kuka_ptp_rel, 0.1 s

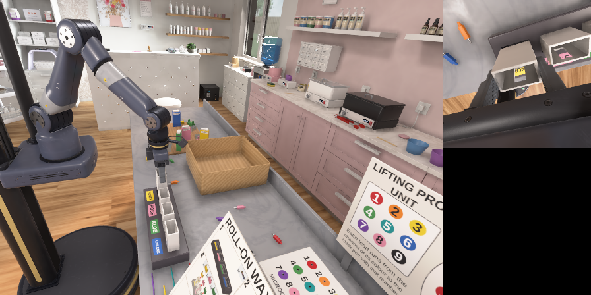R joints 39 41 85 0 54 -38, 427 -295 133, 0 1 -100, -2 -100 -1, 57. Torso joints 581. Base. Camera 348 -1033 645, 35 81 -47, 93 -36 7

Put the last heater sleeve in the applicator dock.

PTP_REL {A1 -0.09, A2 0.10, A3 0.02, A4 -0.31, A5 -0.07, A6 0.27}
GRIP(46.1)
